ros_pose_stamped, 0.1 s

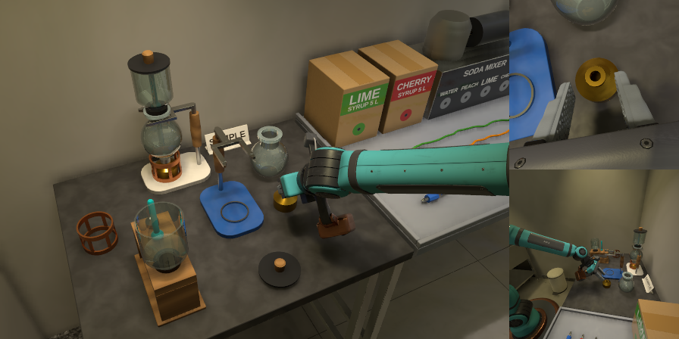R 675 11 85, 61 -27 -75, -42 -91 -2, 42. Camera 201 623 811, 53 -54 -66, -71 -70 0
pose: {position: {x: 0.6749, y: 0.0106, z: 0.0848}, orientation: {x: 0.912, y: -0.203, z: 0.349, w: 0.069}}
gripper: {position: 0.0420}

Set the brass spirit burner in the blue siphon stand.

pose: {position: {x: 0.6813, y: 0.0107, z: 0.0765}, orientation: {x: 0.913, y: -0.192, z: 0.352, w: 0.073}}
